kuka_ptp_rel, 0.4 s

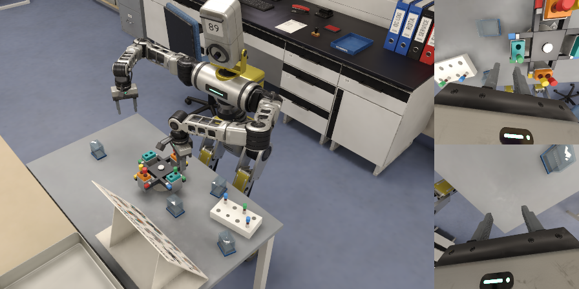R joints 89 92 -79 128 -84 98 -22, 300 -370 173, 0 0 -100, 85 -53 0, 62. L joints 105 28 -99 106 -78 84 52, 400 70 173, 1 0 -100, -41 -91 0, 30. Torso joints 384. Base. Camera 1168 877 1202, -59 -49 -64, -65 76 2

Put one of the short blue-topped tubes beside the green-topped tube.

R: PTP_REL {A1 -0.01, A2 0.05, A3 -0.02, A4 -0.01, A5 -0.01, A6 -0.04, A7 -0.06}
L: PTP_REL {A1 -1.00, A2 16.20, A3 -1.98, A4 7.68, A5 -3.63, A6 0.38, A7 -8.21}
